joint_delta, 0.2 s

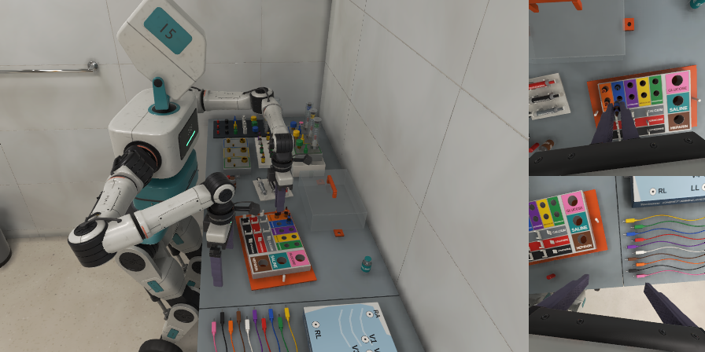R joints 127 84 -113 122 -79 100 -142, 340 -380 168, 0 0 -100, 0 -100 0, 128. L joints 96 3 -94 77 -84 88 -87, 462 -41 109, 0 1 -100, 33 -94 -1, 15. Torso joints 343. Base. Camera 534 -1110 994, -10 81 -58, 99 13 2

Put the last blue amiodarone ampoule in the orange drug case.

R500501500500500500500500 L478488486488480476499496
